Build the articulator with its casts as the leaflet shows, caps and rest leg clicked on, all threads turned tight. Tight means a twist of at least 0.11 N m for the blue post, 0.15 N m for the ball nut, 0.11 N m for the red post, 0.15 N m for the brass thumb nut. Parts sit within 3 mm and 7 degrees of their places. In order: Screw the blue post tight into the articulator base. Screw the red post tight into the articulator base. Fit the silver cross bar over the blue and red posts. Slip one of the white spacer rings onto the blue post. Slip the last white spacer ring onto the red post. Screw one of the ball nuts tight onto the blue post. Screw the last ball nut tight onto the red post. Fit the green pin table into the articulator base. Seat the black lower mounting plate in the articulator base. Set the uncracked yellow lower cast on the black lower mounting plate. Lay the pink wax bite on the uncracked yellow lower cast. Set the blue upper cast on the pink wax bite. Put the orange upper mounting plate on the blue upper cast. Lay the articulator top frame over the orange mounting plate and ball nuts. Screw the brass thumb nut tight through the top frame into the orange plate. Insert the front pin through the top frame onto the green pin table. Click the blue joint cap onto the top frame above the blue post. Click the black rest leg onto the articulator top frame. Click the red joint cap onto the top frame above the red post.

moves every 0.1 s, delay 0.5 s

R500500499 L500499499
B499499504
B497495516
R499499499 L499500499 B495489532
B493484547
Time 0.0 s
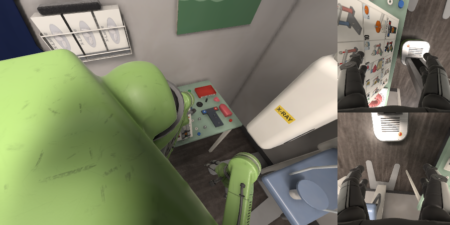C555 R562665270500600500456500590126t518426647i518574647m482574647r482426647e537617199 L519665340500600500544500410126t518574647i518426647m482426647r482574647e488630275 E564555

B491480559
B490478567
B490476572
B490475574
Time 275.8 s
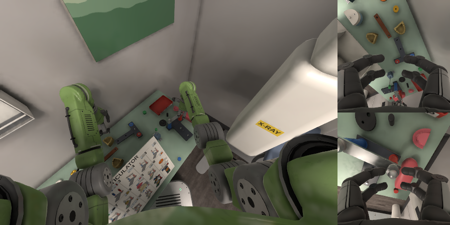C556 R529684375500600500517500599030t519477631i518523630m482522630r482478630e541611300 L417644327500600501473500596037t518526630i518474631m482474630r482526630e444604257 E493556

R493499503500441500500
R492499501500442500500
R491499500500442500500
R491500497500441500500
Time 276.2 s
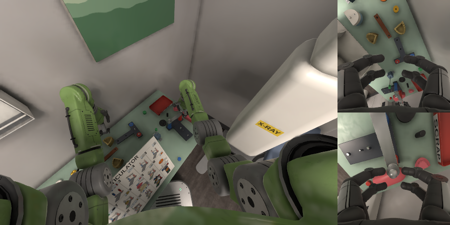C556 R528684379500600500437500578030t519477631i518523630m482523630r482477630e540612303 L417644327500600501473500596037t518526630i518474631m482474630r482526630e444604257 E493556

R492499496500441500500
R493499494500442500500
R494499493500442501500
R496499491500442501500
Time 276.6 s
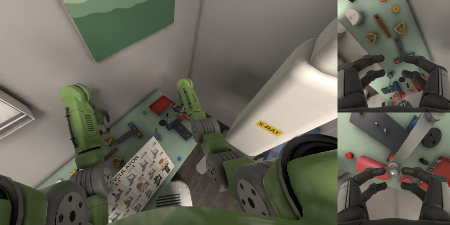C556 R525684380500600500400500504030t519477631i518523630m482523630r482477630e539612305 L417644327500600501473500596037t518526630i518474631m482474630r482526630e444604257 E493556

R497500491500445500500
R499500494500465500500
R500499498500487500500
hold
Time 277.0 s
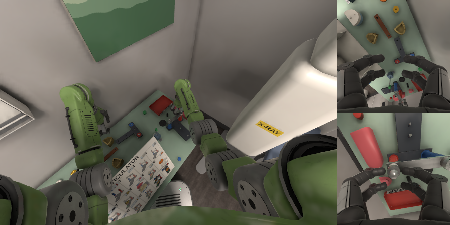C556 R521684379500600500431500428030t519477631i518523630m482523630r482477630e538615303 L417644326500600500473500596037t518526630i518474631m482474630r482526630e444604257 E493556

R500499499
Rt500503500i500497500m500497500r500503500
R501499499500502500500t500509500i500492500m500492500r500508500
R501499500500503500500t500501500i500499500m500499500r500501500
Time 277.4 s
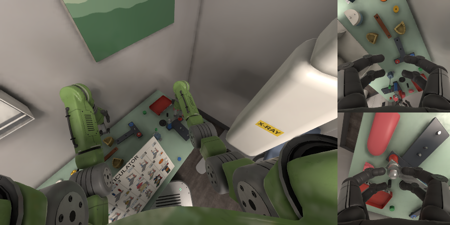C556 R520684377500600500486500401030t519477631i518523630m482523630r482477630e537617301 L417644327500600501473500596037t518526630i518474631m482474630r482526630e444604257 E493556

R501499500501504500500t500502499i500495498m500496498r500504498
R501499500501504500500t500504497i500491495m500493496r500507496
R500499500500504500500t500507496i500488494m500489494r500511494
R500499501500508500500m500492496r500508496
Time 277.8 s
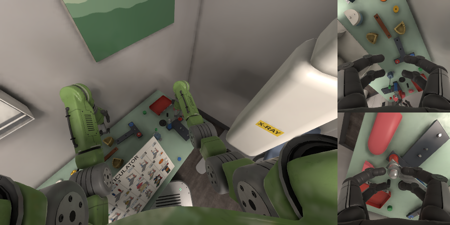C556 R520684377500600500486500401024t519480631i518520631m482520630r482480630e537617301 L417645327500600500473500596037t518526630i518474631m482474630r482526630e444604257 E493556

R502499504500526500500t500508497i500488495m500493498r500507498
R503498506500545500500t500508497i500487495
R505498506500555500500t500508497
R506499506500557500500i500486494
